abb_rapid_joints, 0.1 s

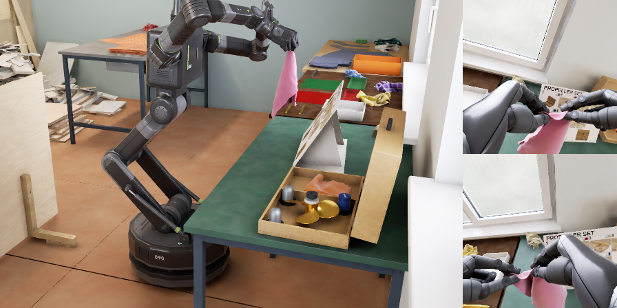R joints 137 32 -117 108 78 -41 121, 523 -3 1189, 19 68 -71, 96 -27 0, 0, tips 15 43 125, 25 52 126, 6 52 126, -10 43 56, -22 42 51. L joints 76 37 -44 117 53 -78 101, 517 53 1178, 24 -77 -59, -96 -29 -1, 0, tips 18 -42 125, 25 -53 126, 7 -47 124, -10 -43 56, -22 -42 51. Torso joints 284. Base. Camera 904 -2218 1556, -26 90 -36, 96 28 2
T_ROB_R: MoveAbsJ [137.5,31.5,-116.8,107.8,77.8,-41.5,121.2], vmax, fine, tool0;
T_ROB_R: g_MoveTo 0.0;
T_ROB_R: Set_thumb [14.6,43.4,125.4];
T_ROB_R: Set_index [24.5,52.3,126.0];
T_ROB_R: Set_middle [6.4,52.3,126.2];
T_ROB_R: Set_ring [-10.0,43.1,55.9];
T_ROB_R: Set_little [-21.9,42.0,50.9];
T_ROB_L: MoveAbsJ [75.6,36.8,-44.5,116.9,52.6,-77.9,101.4], vmax, fine, tool0;
T_ROB_L: g_MoveTo 0.0;
T_ROB_L: Set_thumb [17.8,-42.0,124.9];
T_ROB_L: Set_index [25.0,-52.8,126.2];
T_ROB_L: Set_middle [7.4,-47.0,124.3];
T_ROB_L: Set_ring [-10.1,-43.4,55.6];
T_ROB_L: Set_little [-21.8,-41.9,50.5];
Set_torso [283.9];
Set_base [0.0,0.0,0.0];

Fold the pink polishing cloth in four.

T_ROB_R: MoveAbsJ [135.5,34.6,-115.4,106.7,84.2,-37.1,108.5], vmax, fine, tool0;
T_ROB_R: g_MoveTo 0.4;
T_ROB_R: Set_thumb [16.2,62.4,118.3];
T_ROB_R: Set_index [21.5,42.4,122.0];
T_ROB_R: Set_middle [5.9,43.3,121.0];
T_ROB_R: Set_ring [-10.2,43.3,55.7];
T_ROB_R: Set_little [-21.4,41.3,51.2];
T_ROB_L: MoveAbsJ [77.1,37.2,-43.5,113.1,60.9,-76.1,91.9], vmax, fine, tool0;
T_ROB_L: g_MoveTo 0.3;
T_ROB_L: Set_thumb [17.4,-64.1,115.1];
T_ROB_L: Set_index [20.7,-40.5,120.9];
T_ROB_L: Set_middle [4.8,-38.9,119.3];
T_ROB_L: Set_ring [-10.2,-43.7,55.4];
T_ROB_L: Set_little [-21.1,-41.1,51.2];
Set_base [-0.1,0.0,0.0];
